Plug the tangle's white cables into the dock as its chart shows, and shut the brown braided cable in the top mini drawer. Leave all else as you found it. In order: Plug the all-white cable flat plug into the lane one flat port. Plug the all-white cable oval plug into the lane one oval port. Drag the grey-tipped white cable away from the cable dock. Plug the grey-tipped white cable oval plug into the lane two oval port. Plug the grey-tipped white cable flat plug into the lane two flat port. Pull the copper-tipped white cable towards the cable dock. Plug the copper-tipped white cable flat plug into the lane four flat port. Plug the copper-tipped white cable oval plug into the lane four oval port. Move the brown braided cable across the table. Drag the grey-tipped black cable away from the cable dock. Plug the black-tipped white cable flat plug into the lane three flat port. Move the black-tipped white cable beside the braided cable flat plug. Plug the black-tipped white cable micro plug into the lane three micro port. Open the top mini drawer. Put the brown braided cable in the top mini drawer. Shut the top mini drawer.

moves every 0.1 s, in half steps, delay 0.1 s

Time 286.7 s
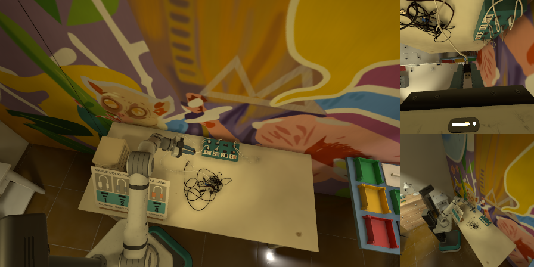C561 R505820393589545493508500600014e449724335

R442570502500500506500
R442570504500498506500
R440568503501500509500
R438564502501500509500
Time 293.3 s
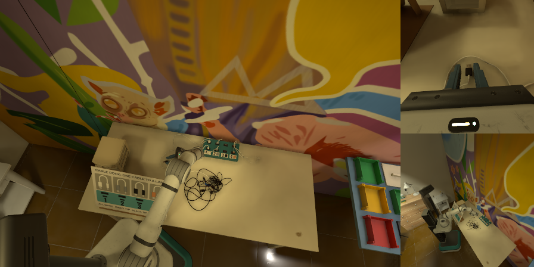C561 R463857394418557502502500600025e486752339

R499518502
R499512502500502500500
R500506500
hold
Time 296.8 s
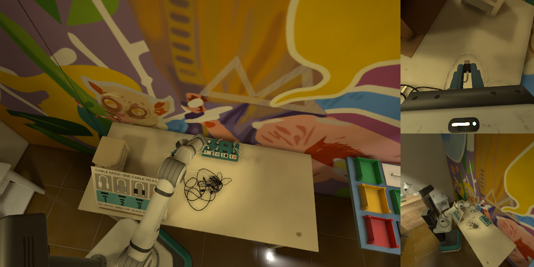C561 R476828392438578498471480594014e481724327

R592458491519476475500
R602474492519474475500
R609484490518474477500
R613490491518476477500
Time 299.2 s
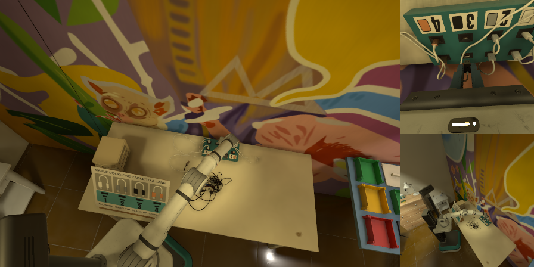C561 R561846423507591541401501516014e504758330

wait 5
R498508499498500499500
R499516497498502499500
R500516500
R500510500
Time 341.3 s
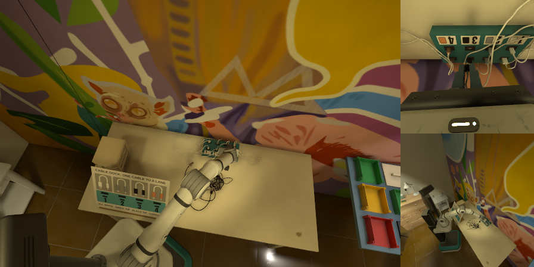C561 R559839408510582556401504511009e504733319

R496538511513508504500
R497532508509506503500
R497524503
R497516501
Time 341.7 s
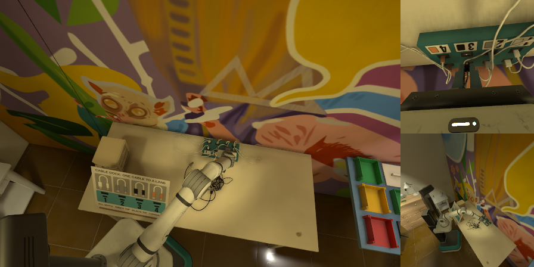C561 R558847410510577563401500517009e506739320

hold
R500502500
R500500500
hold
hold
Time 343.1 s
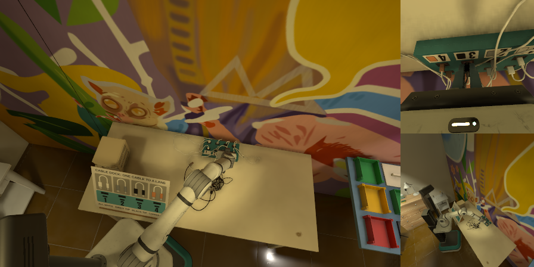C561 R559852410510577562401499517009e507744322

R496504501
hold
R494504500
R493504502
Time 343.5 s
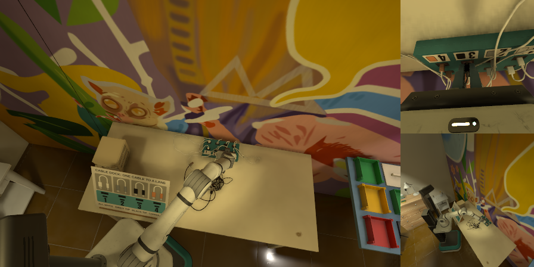C561 R559852411511577563401500517009e507743322

R493504502
R496506501
R496508501
R498510499
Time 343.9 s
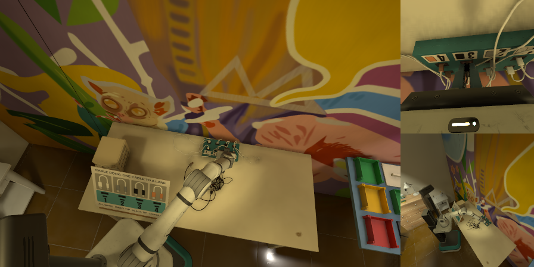C561 R558852411511577563402500517009e507743322

R500510500
R500510500
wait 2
R500512500
R500516500
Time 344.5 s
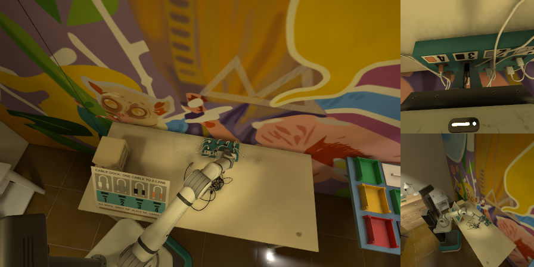C561 R558852411510577563401499517009e507744322

R500518500
R500520500
hold
hold
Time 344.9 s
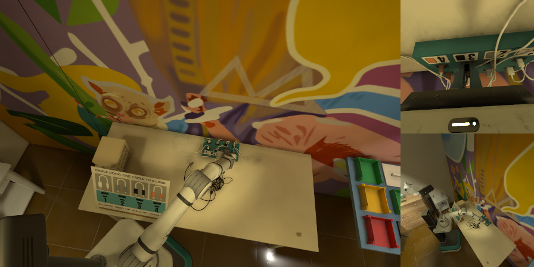C561 R558853411510577563401499517009e507745322

hold
R498508499
R498504499
R498502499
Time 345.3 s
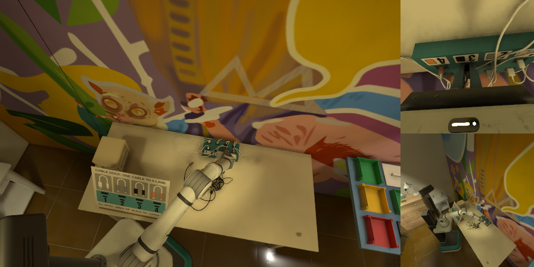C561 R558853411510577563401499517009e507745322

R498500499
hold
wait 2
R498498499
hold
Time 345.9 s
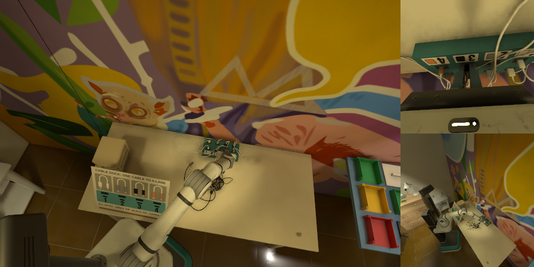C561 R558853411510577562401499517009e507744322

hold
R498496499
hold
hold
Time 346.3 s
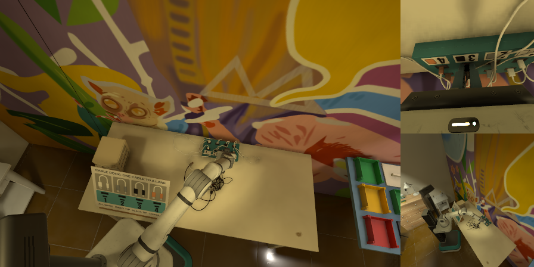C561 R558853411510578562401499517009e507744322

R498496499500500500510
R498498499
hold
hold
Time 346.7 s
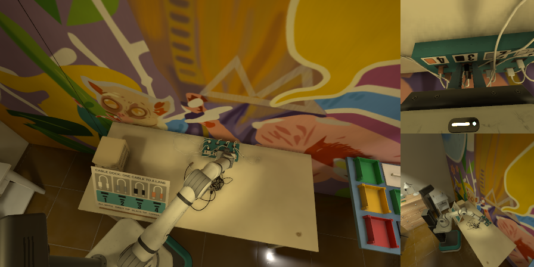C561 R558853411510578562401500517019e507744322

hold
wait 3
R499490496
R497478489
R496462480
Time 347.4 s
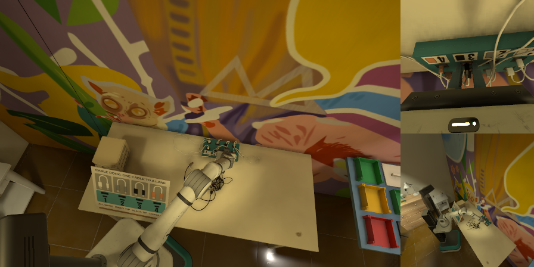C561 R558851410510578562401499517019e507743322

R494448473
R491434465500498500500
R482426460498496499500
R463424460494492498500
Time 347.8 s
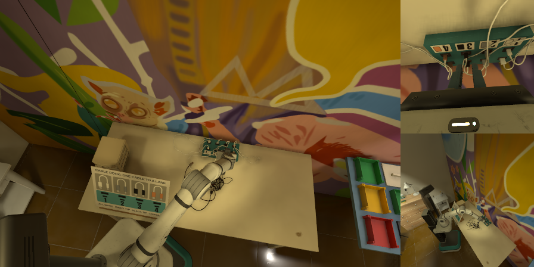C561 R557839404510578562401500516019e505733317

R443424462492486497497
R419428465489480496500
R399432466484474497500
R385442472480472496500
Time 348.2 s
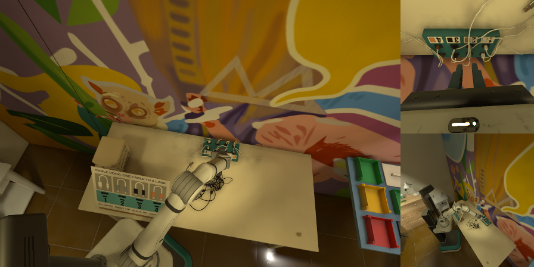C561 R543823395505581558400503505016e496715310

R377452476481472494500
R370466484481470494500
R367476489481470494497
R365488495480470496500
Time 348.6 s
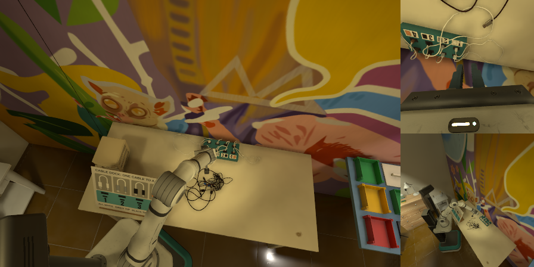C561 R516814391499588547402508483013e481701304

R363492499480470496500
R363494501481470494500
R361494500483470494497
R363494499482472496500
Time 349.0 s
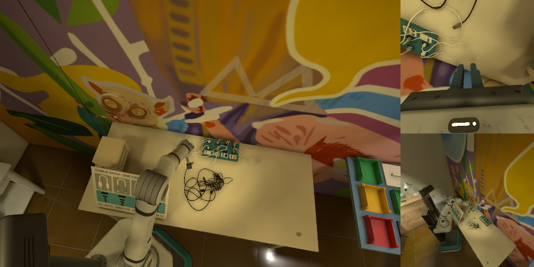C561 R487812390495594533408509461010e466696304

R366492497482472496500
R365492499483470494500
R365492499481470494500
R365494499481472494500
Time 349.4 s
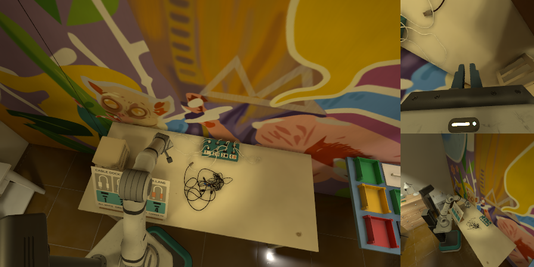C561 R457810389494598519419506441010e453694305

R365494499482472496503
R366494497482472496500
R367496495483472494497
R367502495483472494500
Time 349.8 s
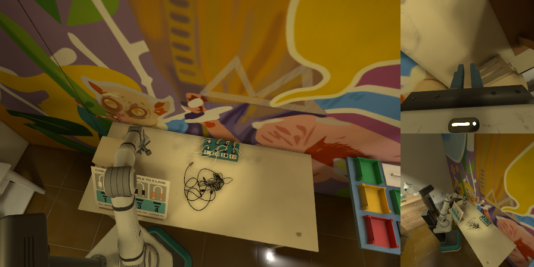C561 R428809388496600505434501425013e440696309

R367504494482470496500
R368504492482470496500
R368504492483472494500
R368506492483472494500
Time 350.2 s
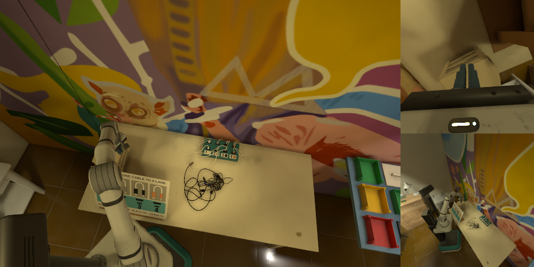C561 R399810386501600491452493413004e425703314

R370508492482472496495
R374514492482472496500
R380522492483472494500
R399534494485474495500
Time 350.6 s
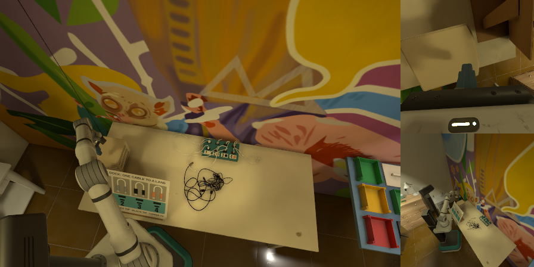C561 R371812384510597479470483406000e409715321

R420540494487480496500
R448536497490486499500
R471528499494490500500
R489514501
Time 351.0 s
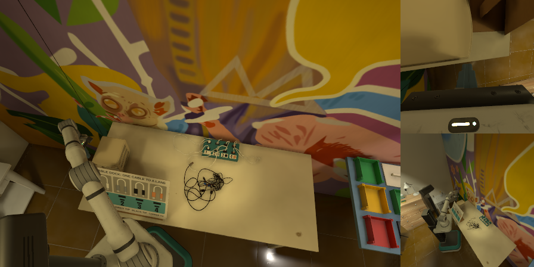C561 R355820383516595472483475405000e395732326

hold
R500500500
hold
R500502500
R500512500
R500528500
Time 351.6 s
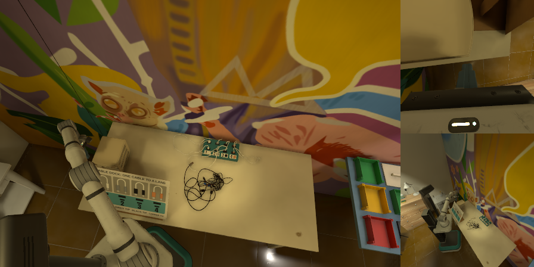C561 R355821383516595472484474405000e394735326

R499550502
R501570503
R501582503
R501582503
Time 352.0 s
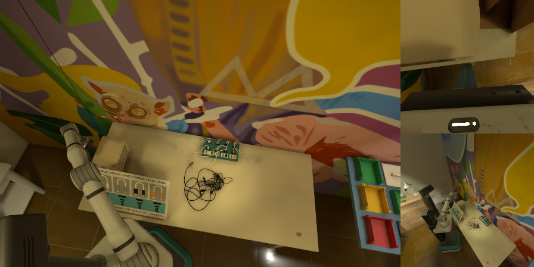C561 R354829383516595472484474405000e393740328

R503574503
R506560500
R511542497
R516524495500498500500
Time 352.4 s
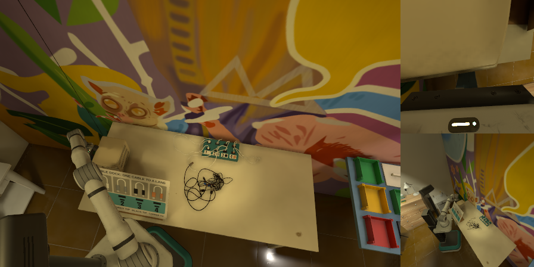C561 R355847384516594472484474405000e392749331

R524510491500492500500
R529502489500488500500
R535500482500482500500
R540498480500478500500
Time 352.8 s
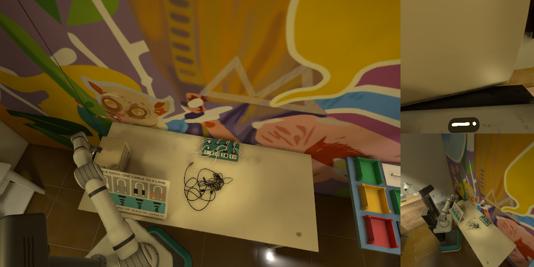C561 R360851382518594472489474404000e393747331

R542498480500476500500
R542498482500476500500
R543500485500478500500
R542500487500478500500
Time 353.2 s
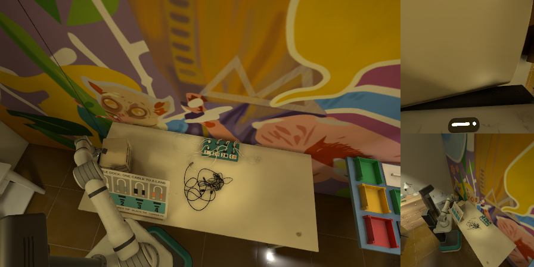C561 R369851378522595476506474404000e396739329

R544498489501476498500
R546498490501476498500
R545500492500478500500
R544500494500478500500
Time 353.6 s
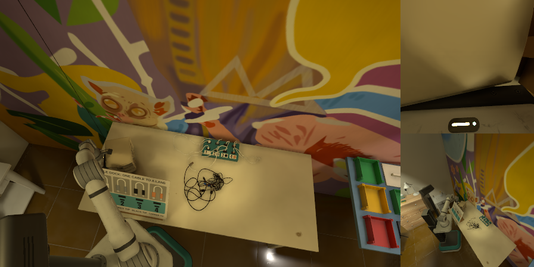C561 R379851376526594480522474406000e399733328

R546500496500476500500
R547498499500476500500
R544498500500478500500
R538500500500480500500
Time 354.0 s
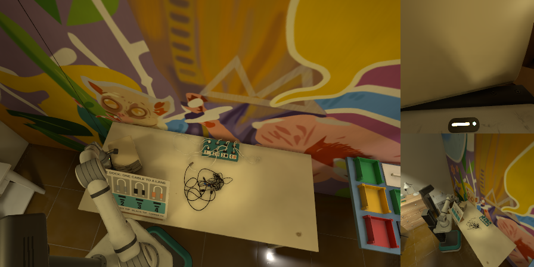C561 R389851375529595485539474411000e403728327

R529500501501484498500
R521500501501490498500
R508498501500496500500
R502498501
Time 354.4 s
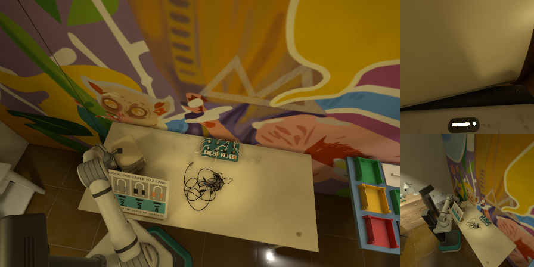C561 R395851375531594489549474417000e406725327

hold
hold
R508500501500496500500
R516500501500490500500
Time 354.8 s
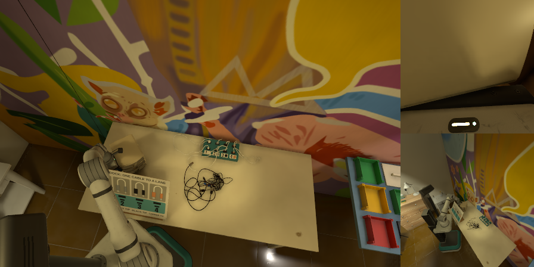C561 R396851375531595489550474417000e406725327

R528500503500484500500
R538500506500478500500
R546500509500474500500
R549498512500474500500
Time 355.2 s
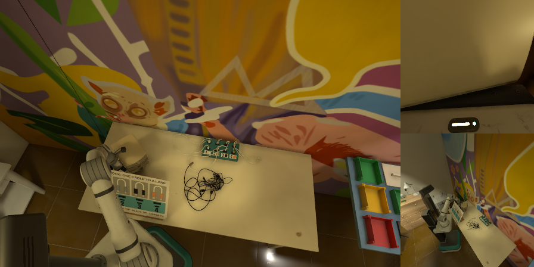C561 R403851376532595493560474425000e408723327

R548498514500474500500
R547500516500474500500
R544500519500474500500
R544500519501474498500
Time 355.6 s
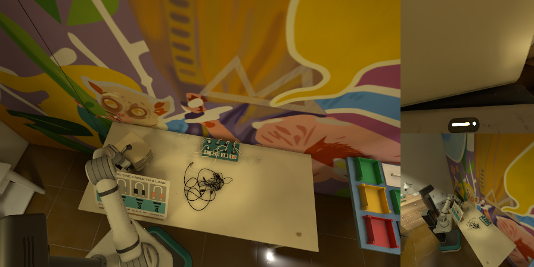C561 R413851380532595499574474438000e414721328

R543500523501474498500
R542500525500474500500
R542500527500474500500
R541498528500474500500
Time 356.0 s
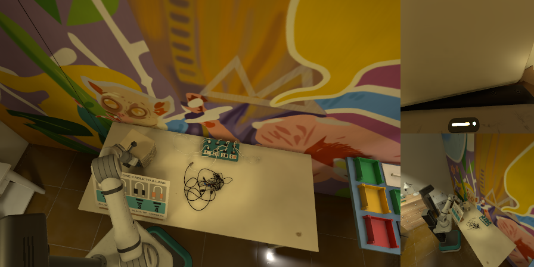C561 R422851385532594506585474454000e419720329

R537498527500476500500
R534496524502478501500
R527488509502482501500
R520478492502488501500
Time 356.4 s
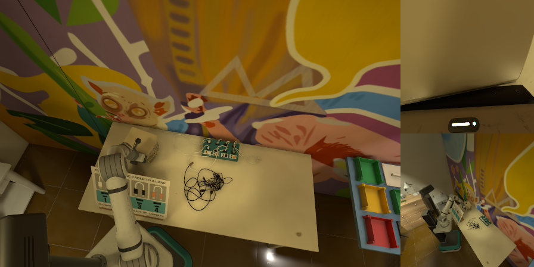C561 R430850390530595512592474470000e425720330

R520464479503494503500
R522454472506498506500
R527446471509500509500
R532444475511500510500
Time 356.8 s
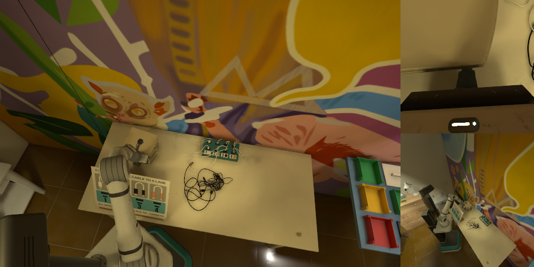C561 R435842386526595517594479473000e429712325

R527456482509498509500
R518472489506498506500
R508488496
R503496499
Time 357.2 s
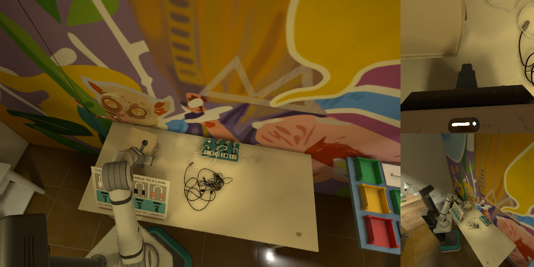C561 R440834383521595523595486473000e435702316

hold
hold
R502500501501512503500
R506500500501526504510
R512498502501546509507
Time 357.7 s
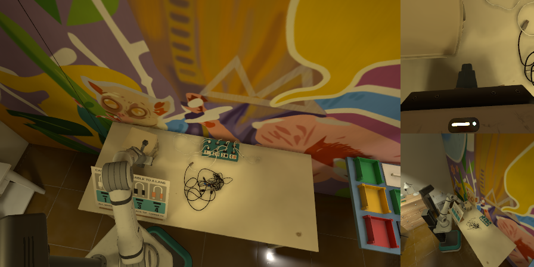C561 R440834383521595522594487469000e436702315

R516498503502564513508
R518498504501580517500
R520498503500592519500
R520496504498596518504
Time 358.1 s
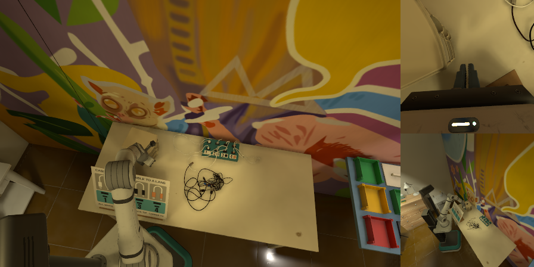C561 R443833383520597514572495431005e438703317

R520496504498596518507
R518496504496598518500
R518496504494598519503
R517496506491596520500
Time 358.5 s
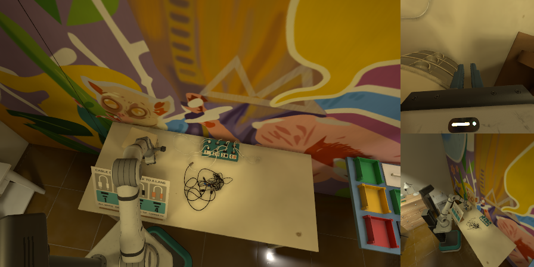C561 R448833384511599500507499400013e443706320

R517496506489596521503
R515496505484596522500
R513496506482594523503
R512498508479594525500
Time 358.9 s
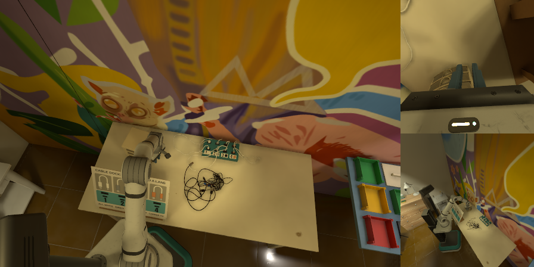C561 R451832385491599490439487422019e451709323

R511498512477592526503
R508500515472590528500
R507502517467588529503
R504504518464586532500
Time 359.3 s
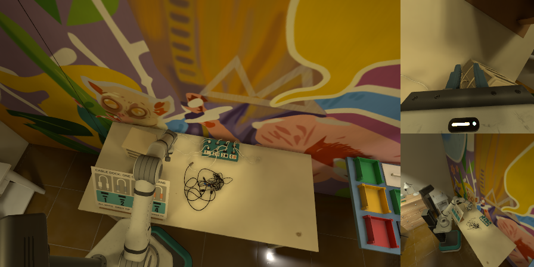C561 R453831388464592488409462483025e460714327

R503504522461584535504
R504504525458582539500
R504504525454578542503
R505502523452574543500
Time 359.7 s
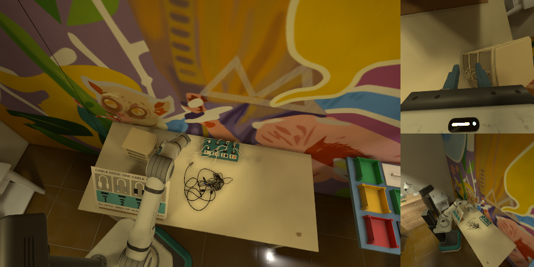C561 R454832392436576495433446551032e471723331

R506500525451570547503
R508500526447566552500
R510500527446562554503
R509500524452552549500
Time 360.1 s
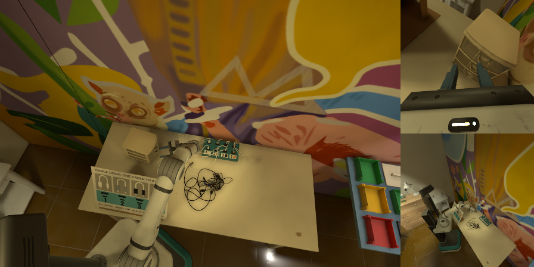C561 R456832398414550511489462592038e481734334

R508500522460542544500
R507500517470530534500
R505500510482520521500
R501500503492510510500
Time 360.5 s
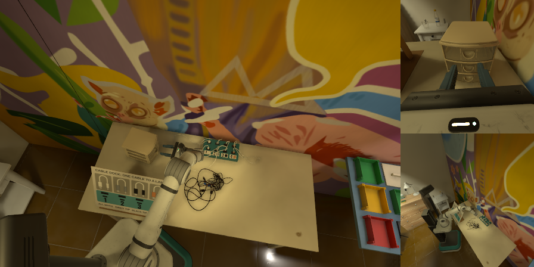C561 R458833403408527528527495596041e486743335

R498500499497502503500
R500500500
hold
hold
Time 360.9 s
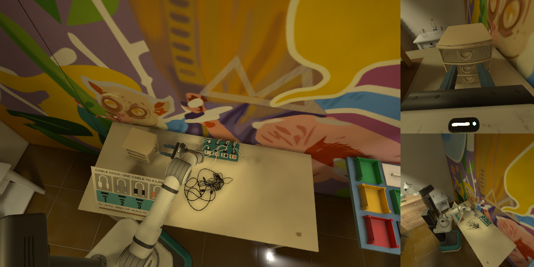C561 R458833403408524530531500595041e487744335

R493500502
R486500504
R475500506
R466500508
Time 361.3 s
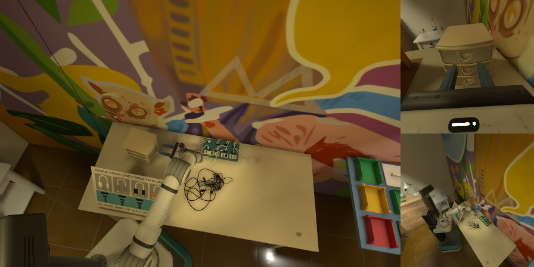C561 R456833404408524530531500595041e486744336

R463500509
R467500510
R475500506
R482500504
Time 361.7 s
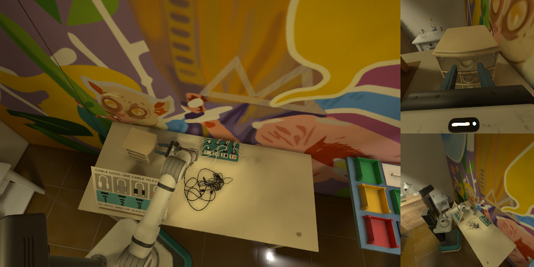C561 R448833406408524530531500595041e482743338

R488498504
R493498502
hold
R498500499
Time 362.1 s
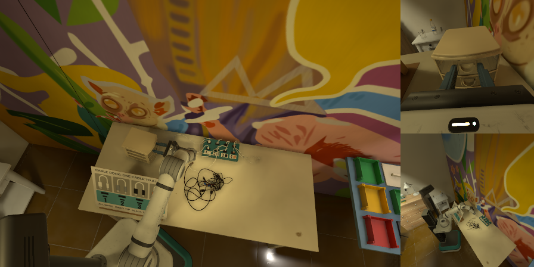C561 R446833406408524530531500595041e480743338

hold
hold
R500500500500500500460
hold
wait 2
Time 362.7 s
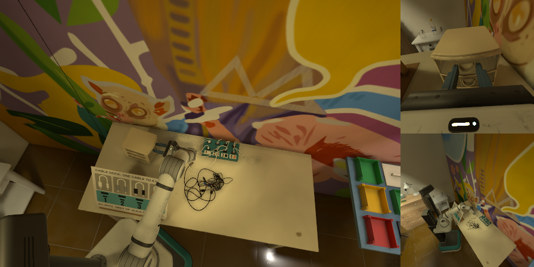C561 R446833407408524530531500595031e480743338

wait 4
R503500499
R508500496
R517500493
R527500490
